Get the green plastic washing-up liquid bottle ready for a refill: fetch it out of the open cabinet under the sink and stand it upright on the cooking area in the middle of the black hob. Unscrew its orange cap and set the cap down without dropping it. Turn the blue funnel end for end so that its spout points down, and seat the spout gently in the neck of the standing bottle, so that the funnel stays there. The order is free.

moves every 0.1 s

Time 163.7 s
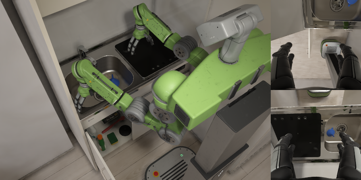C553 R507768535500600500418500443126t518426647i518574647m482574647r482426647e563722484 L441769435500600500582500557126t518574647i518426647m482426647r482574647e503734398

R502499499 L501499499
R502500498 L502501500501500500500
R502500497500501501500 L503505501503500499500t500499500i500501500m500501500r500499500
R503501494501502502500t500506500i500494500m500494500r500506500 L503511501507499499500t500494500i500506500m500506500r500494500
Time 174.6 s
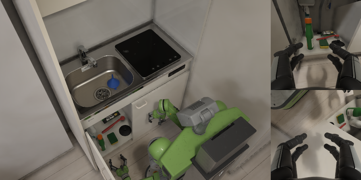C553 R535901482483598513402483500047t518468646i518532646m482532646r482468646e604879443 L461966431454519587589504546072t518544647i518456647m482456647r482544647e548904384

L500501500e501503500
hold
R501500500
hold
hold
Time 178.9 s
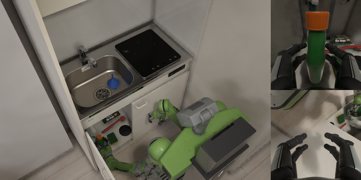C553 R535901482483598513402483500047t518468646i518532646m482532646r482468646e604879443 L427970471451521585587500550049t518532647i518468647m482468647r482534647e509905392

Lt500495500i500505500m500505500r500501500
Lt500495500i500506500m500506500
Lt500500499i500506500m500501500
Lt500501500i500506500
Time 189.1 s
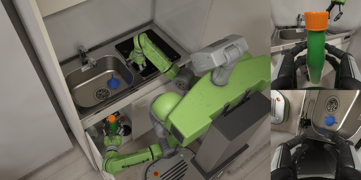C553 R496789513487598512420482557047t518468646i518532646m482532646r482468646e563762469 L467811427500514599600497501037t519528646i518476646m482473646r482531646e542799385

R479474521496513499500 L487456526496509500500
R484471519496512499500 L487458529497506501500
R488470517496511500500 L488460532497504501500
R492470515497510500500 L489463534498502501500
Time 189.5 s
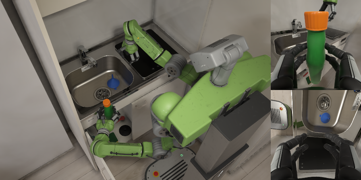C553 R488777521492599507432489572047t518468646i518532646m482532646r482468646e552746478 L461794440510520598599497490037t519528646i518476646m482473646r482531646e530798382

R495471512497510499500 L490468537
R497473508497509499500 L492474542500500501500
R499476506497507500500 L494480545500499501500
R500479504498506500500 L498486547500498500500
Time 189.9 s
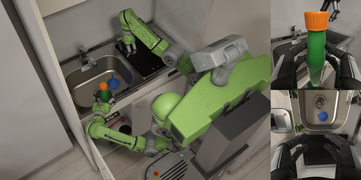C553 R486766526495600503442495581047t518468646i518532646m482532646r482468646e548732483 L457783458511521597599497489037t519528646i518476646m482473646r482531646e521796384

R500482501498506499500 L502491549500498499500
R500485498499506499500 L506496549
R500487497499505499500 L510499548500498499500
R499490496499504499500e498485499 L514503547
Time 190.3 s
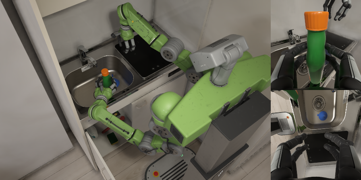C553 R485760526497600501449498586047t518468646i518532646m482532646r482468646e547724484 L459781480510521597599495490037t519528646i518476646m482473646r482531646e518796388

R499491495500503499500e498487499 L518505547
R499492494500503499500e497492498 L522506546500499501500
R499493493500503499500e497493499 L525508544
R499494493500503500500e497493498 L527507542500499502500
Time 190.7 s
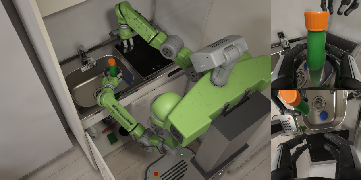C553 R484757523499600501453499588047t518468646i518532646m482532646r482468646e545719482 L468784501510521597600496491037t519528646i518476646m482473646r482531646e517797393

R499495493500502500500e497494499 L530508539e504498510
R499496494500502499500 L529507534501500502500
R500496495500502499500 L525505528501500503500
R500498496 L518505518
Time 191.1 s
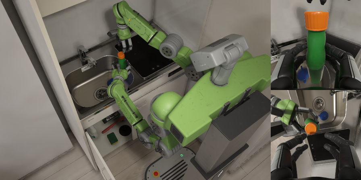C553 R482755521500600500456500590047t518468646i518532646m482532646r482468646e544717481 L479787517509521597600499491037t519528646i518476646m482473646r482531646e519796397

R501498497500501500500 L512503510500500501500
L506501505
R502499498
hold
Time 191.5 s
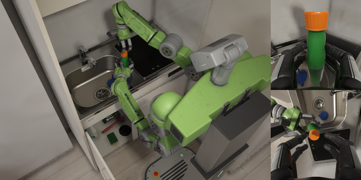C553 R482755521501600500457500590047t518468646i518532646m482532646r482468646e544716481 L482788520509521597600500491037t519528646i518476646m482473646r482531646e519796398

hold
hold
L501499499
R503499499
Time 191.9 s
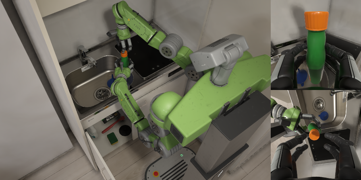C553 R482755521501600500457500590047t518468646i518532646m482532646r482468646e544716481 L482788520509521597600500491037t519528646i518476646m482473646r482531646e519797398

hold
R503499498
hold
hold
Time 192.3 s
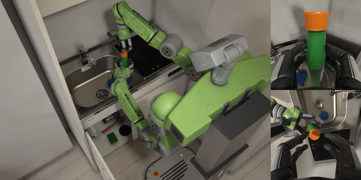C553 R482755520501600500457500590047t518468646i518532646m482532646r482468646e544716481 L482788520509521597600500491037t519528646i518476646m482473646r482531646e519797398

hold
R503501499500501500500
R503503499500503500500i500499500m500499500r500501500
R502508498500507500500t500504500i500494499m500494499r500506499
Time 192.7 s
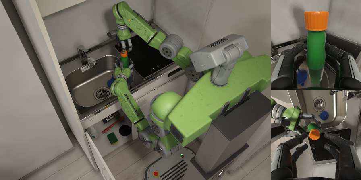C553 R482755520501600500459500591047t518468646i518532646m482532646r482468646e544717481 L482788520509521597600500491037t519528646i518476646m482473646r482531646e519797398

R502511497500510501500t500500501i500499500m500499500r500501500
R502515497500511501500
R502517497500511500500t500499500
R502516497500509500500
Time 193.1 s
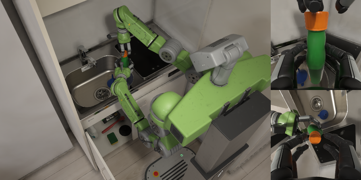C553 R482762520500600500474500597045t518469647i518530646m482530646r482470646e544725481 L482788520509521597600500491037t519528646i518476646m482473646r482531646e519797398

R502513498500506500500
R502508498 Li501538480m501540481r501461483
R502504499
R503502499
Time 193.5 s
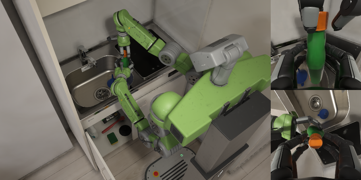C553 R482766519500600500479500598045t518469647i518530646m482530646r482470646e544729480 L482788520509521597600500491037t519528646i518476646m482473646r482531646e519797398

R503500499
hold
Rt500503500i500498500m500498500r500502500
Rt500505500i500495500m500495500r500505500
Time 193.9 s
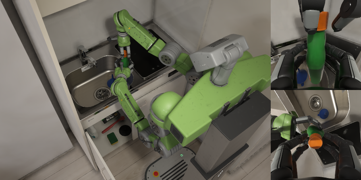C553 R482767519500600500479500598043t518471647i518530646m482530646r482470646e544730480 L482788520509521597600500491037t519528646i518476646m482473646r482531646e519797398

Rt500505500
Rt500505500i500495500m500495500r500505500
Rt500505500i500495500m500495500r500505500
Rt500505500i500495500m500495500r500505500
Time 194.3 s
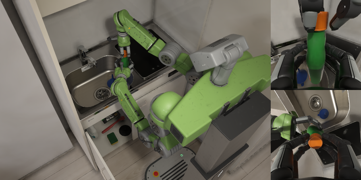C553 R482767519500600500479500598030t518477647i518524646m482524646r482476646e544730480 L482788520509521597600500491037t519528646i518476646m482473646r482531646e519797398

Rt500505500i500495500m500495500r500505500
Rt500505500i500496500m500496500r500504500
Rt500499500i500495500m500496500r500504500
Rt500499500i500501500m500496500r500504500
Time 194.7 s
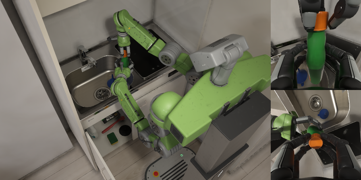C553 R482766519500600500479500598025t518479647i518520647m482519646r482481646e544730480 L482788520509521597600500491037t519528646i518476646m482473646r482531646e519796398

Ri500501500m500496500r500504500
Ri500501500m500495500r500505500
Rt500502500i500498500m500499500r500501500
Rt500511496i500485495m500487495r500514495
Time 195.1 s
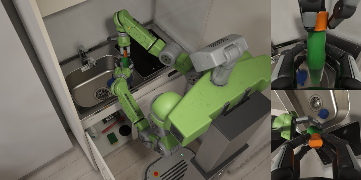C553 R482766519500600500479500598025t518479647i518521647m482517647r482483647e544730480 L482788520509521597600500491037t519528646i518476646m482473646r482531646e519796398

Rt500520492i500472488m500474487r500526487
Rt500521490i500470485m500471484r500529484
R502499499500499500500t500520491i500472486m500475487r500526486
R502499499500490500500t499522490i500469484m500473485r500528484
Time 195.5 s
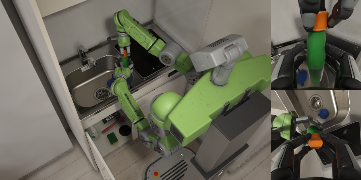C553 R482767519501600500477500597020t520482646i518518646m482512645r482487645e544730480 L482788520509521597600500491037t519528646i518475646m482473646r482531646e519796398

R502499499500479501500t499524488i500465481m500470482r500531482
R502498499500466501500t499523489i500466482m500473484r500529484
R502498499500456500500t498524488i500465481m500473484r500530483 Li501538482m501539482r501461483
R501498499500451500500t496526486i500461477m500472482r500533480 Li501537482m501538483r501460482
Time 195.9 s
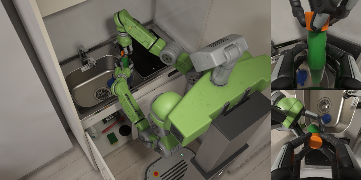C553 R483767519500600500430500571019t522483645i518518646m482508644r482488645e545728480 L482788520508521598600500492036t519528646i518476645m482474645r482531646e520797398

R501498498500450500500t496526487 Li501537483m501538484r501460482
R502498498500450500500m501473483r501532480e500496500 Li501537483m501538483r501460482
R502498499500451500500i501462478r501531481
R502498499499451500500e499498501
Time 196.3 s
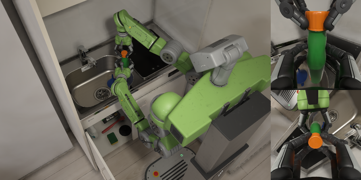C553 R482767519500600500400500504019t522483645i518518646m482508644r482490645e546725479 L482788520508521597600500491036t519529646i518476645m482474646r482531646e520797398

R502497499499451500500i501462478m501474484r501531481e499500502 Li501536483m501539483r501460482
R502498499500451500500i501461478m501474484r501531481 Li501536483m501539483r501460482
R503498499500451500500i501461478m501474484r501530481e500498501 Li501536483m501538483r501460482
R503498499500451500500t496526486i501461477m501474483r501530480e499502501 Li501536483m501538483r501460482e499497502
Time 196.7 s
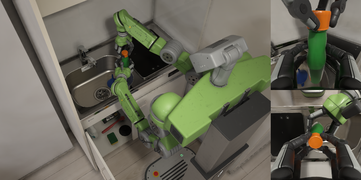C553 R482766519500600500424500435019t522483645i518518646m482508644r482490645e545725480 L483788520509521597600501491037t519529646i518477645m482474646r482531646e520797398

R503498499500452500500i502461477m502474483r502530480 Li501536483m501538483r501460482
R503498499500452500500i502461477m502474484r502530481e500499501 Li501536483m501538483r501460482
R503499500500452500500i502461477m502474484r502530481e499503502 Li501536483m501538483r501460482
R503498501500452500500i502461477m502474484r502530481e499501502 Li501536483m501538483r501460482
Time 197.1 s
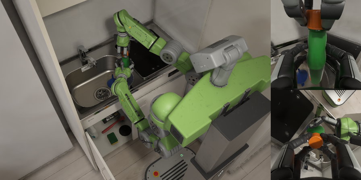C553 R482766519500600500487500401019t521483645i518518646m482508644r482490645e545725480 L483788520509521597600501491037t518529646i518476645m482474646r482531646e520797398

R503498501500451500500i502461477m502474484r502530481e500499502 Li501536483m501538483r501460482
R503498500501451500500t496526486i502461477m502474484r502530481e500499501 Li501536483m501538483r501460482
R503498500501451500500i502461477m502474484r502530481e500499501 Li501536483m501538483r501460482
R503498501500452500500i502461477m503474484r503530481e500500502 Li501536483m501538483r501460482
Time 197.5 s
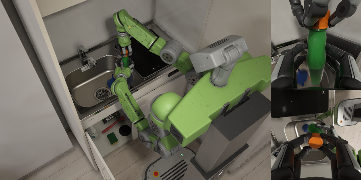C553 R482766519500600500558499419019t521483645i518518646m482508644r482490645e545725479 L483788520509521597600501491037t519529646i518476645m482474646r482531646e519797398

R503498501500452500500i503461477m503474484r503530481e500501502 Li501536483m501539483r501460482
R503498501501452501500i503461477m503474484r503530481e500501501 Li501537483m501539483r501460482
R503498501501451501500i503461477m503474484r503530481e501500501 Lt500468487i501537483m501539483r501460482
R503498501501451500500i503461477m503474484r503530481e500499502 Li501537482m501539483r501460482
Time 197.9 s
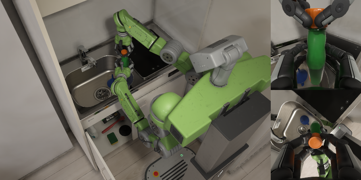C553 R482766519500600499598500480020t521483645i518518646m482508644r482490645e546725479 L482788520509522597600500491037t519528646i518476646m482473646r482531646e519797399

R503498501501452500500t496527486i503461477m503474485r503530481e499500502 Li501537482m501539483r501460482
R502498501500452501500i503461477m503475485r503530481e500501502 Li501538482m501539483r501461483
R502498501500451501500i503461477m504475485r503530482e500502502 Li501538482m501539482r501461482
R502498501501451501500i503461477m504475485r504530482e500501501 Li501538482m501540482r501461482
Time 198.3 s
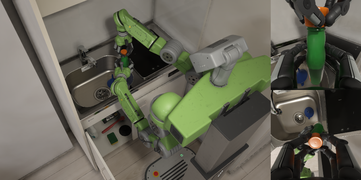C553 R482766519500600499586500551020t521483645i518518646m482508644r482490645e545724480 L482788520509522597600500491037t519528646i518475646m482473646r482531646e519797399

R502499501501453501500i503461477m504474485r504530482e500501501 Li501538481m501540482r501461482
R502499500500462500500i504461476m504474484r504530481 Li501538482m501540483r501461483
R502499500500473500500i504461476m504474484r504530481 Lt499470487i501539481m501540482r501461483
R502498500500486500500i504461476m504474484r504529481 Li501539481m501540482r501461483
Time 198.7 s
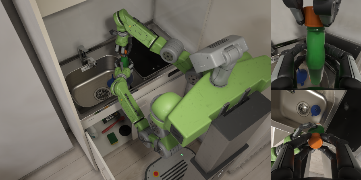C553 R482766519500600500550500587020t521483645i518518645m482508644r482490645e546723479 L482788520509521597600499491037t518527646i518475646m482473646r482530646e519797398

R502497499i504461476m504474484r504529481 Li501539481m501540482r501461483
R502496500501500501500i504461476m504475484r504529481 Lt500470488i501539481m501540482r501461483
R502496499t495522490i504467483m505482491r505522488 Li501539481m501540482r501461483
R502498499500500500500t495520491i505469484m505484492r505521489 Li501539481m501540482r501461483
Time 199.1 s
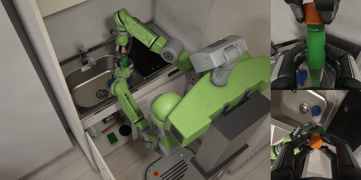C553 R482765519500600500549500587020t520482646i518518646m482508644r482490645e546722479 L482788520509521597600500491037t518528646i518475646m482473646r482530646e519797398

Rt496523489i505465481m505480489r505524486 Li501539481m501540482r501461483
Rt496520491i505470485m505485493r505519490 Li501539481m501540482r501461483
Ri505470485m505485493r505519490 Li501539481m501540482r501461483
R502498499i505470485m505485493r505519490 Li501539481m501540482r501461483
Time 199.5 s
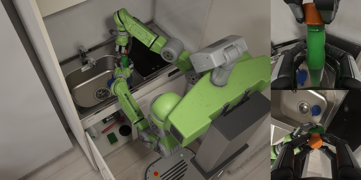C553 R482765519500600500549500587021t520482646i518518646m482509645r482490645e546722479 L482788520509521597600500491037t518528646i518475646m482473646r482530646e519797398

R502496499i505469484m506485493r505519490 Li501539481m501540482r501461483
R502493500t497520491i505469484m506485492r506519490 Li501539481m501540482r501461483
R503487501500501501500i505469484m506485492r506519490e499495503 Li501539481m501540482r501461483
R506482504i505469484m506485493r506519490e500495505 Li501539481m501540482r501461483
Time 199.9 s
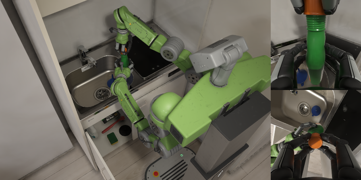C553 R483761520500600500549500587021t520481646i518518646m482509645r482490645e546720480 L482788520509521597600500491037t518528646i518475646m482473646r482530646e519797398

R512482511499503502500t497522490i505468483m506483492r506521489 Li501539481m501540482r501461483
R519487518498505502500t497520491i505469484m506485493r506518490 Li501539481m501540481r501461483
R526496526497507502500i506469484m506485493r506518490 Li501539481m501540481r501461483
R530507531497508502500i506469484m506485493r506518490 Li501539481m501540482r501461483
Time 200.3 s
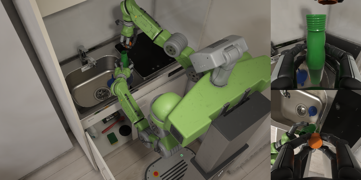C553 R491757529496600497556505583021t520481646i518518646m482509645r482490645e550718485 L482788520509521597600500491037t518528646i518475646m482473646r482530646e519797398

R532518531497508501500i506469484m506485493r506518490 Li501539481m501540482r501461483
R532525529497507500500i506469484m506485493r506518490 L501498501i501539481m501540482r501461483
R531530526497507499500i506469484m506486493r506518490 L502493506501500501500i501539481m501540481r501461483
R531532523497507499500i506469484m506486493r506518491 L503488512501501501500i501539481m501540481r501461483
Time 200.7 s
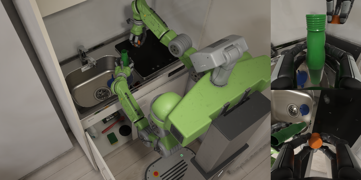C553 R504769542496600492565508575021t520481646i518518646m482509645r482490645e558726492 L483786522509520598600501491037t518528646i518475646m482473646r482530646e519797399

R531533522498506499500i506469484m506486493r506518491 L506484520500502500500i501539481m501540481r501461483
R532533522499506500500i506469484m507486493r506518491 L510482529500503500500i501539481m501540482r501461483
R535531521500507501500i506469484m507486493r506518491 L514483536500504500500i501539481m501540482r501461483
R538529520502508502500i506469484m507486493r507518491 L518487541500504499500i501539481m501540481r501461483
